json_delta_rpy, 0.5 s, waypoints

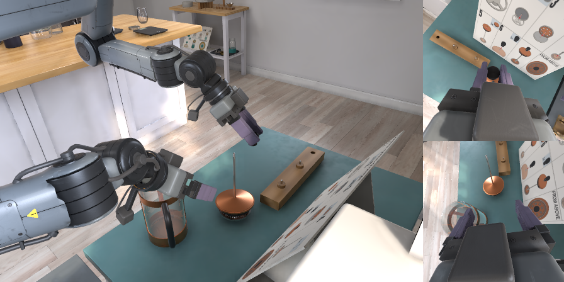R 276 56 214, 18 69 -70, 97 -26 0, 94. L 359 250 235, 65 3 -76, 5 -100 0, 28. Base. Camera 528 -390 636, -34 77 -53, 93 37 -6

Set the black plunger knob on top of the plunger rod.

{"right": {"position": {"x": 0.0, "y": -0.3, "z": 0.0}, "rotation": {"roll": 0.0, "pitch": 0.0, "yaw": -0.1}}, "left": {"position": {"x": -39.0, "y": -32.4, "z": 0.5}, "rotation": {"roll": 0.0, "pitch": 0.0, "yaw": -1.7}, "grip": 0.17}, "base": {"forward": 0.0, "left": 0.1, "turn_left": 0.0}}
